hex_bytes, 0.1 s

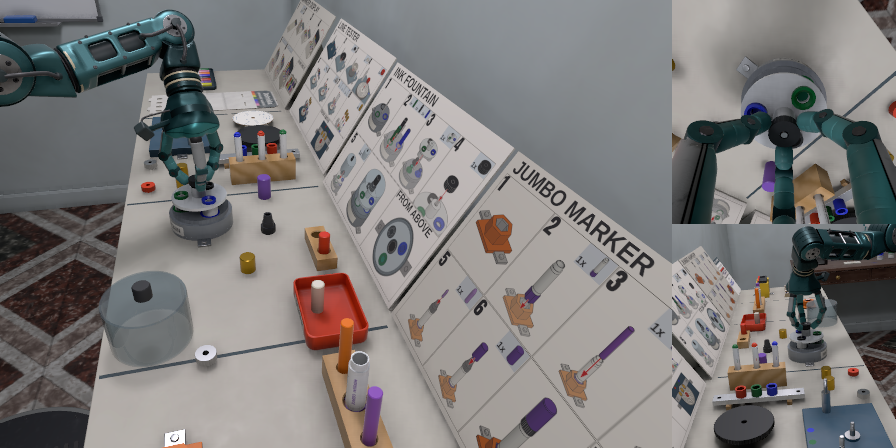R -236 421 773, 0 100 1, -44 -1 90, 29, tips 0 -23 152, 20 12 152, -19 11 152. Camera 1361, 2 55 83, 100 -4 0

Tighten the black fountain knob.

8077F680180080A55EBBB8007E8802814811802800800800
